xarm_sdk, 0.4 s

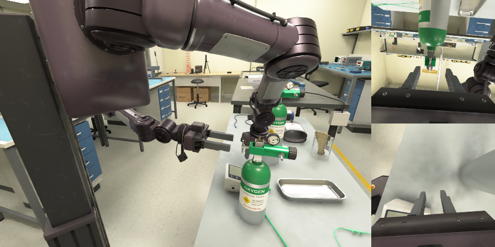R 565 -46 77, 8 24 -97, 94 -33 0, 32. L 334 -148 255, 64 -77 -6, 77 64 0, 56. Base. Camera 3 -514 513, 43 82 -37, 88 -48 -5
right.set_servo_cartesian([564.6, -45.7, 77.1, -179.9, -15.0, 70.6])
right.set_gripper_position(248)
left.set_servo_cartesian([333.8, -148.2, 254.6, 179.2, 86.5, 129.0])
left.set_gripper_position(432)
base.move(0.0, 0.0, 0.0)

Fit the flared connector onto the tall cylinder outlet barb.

right.set_servo_cartesian([557.6, -88.1, 115.8, -179.9, -10.9, 67.8])
left.set_servo_cartesian([333.8, -148.3, 254.5, 178.7, 86.5, 128.6])
